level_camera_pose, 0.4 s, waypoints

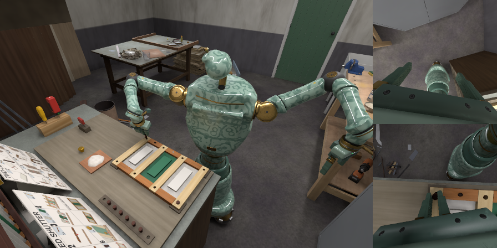R -241 740 873, 12 94 32, 94 -1 -33, 14. L 629 609 513, 0 100 0, -91 0 -42, 110. Base. Camera 827, 1 61 80, 100 -1 0
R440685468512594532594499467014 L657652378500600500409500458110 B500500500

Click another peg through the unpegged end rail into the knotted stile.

R440687469511595531594499467007
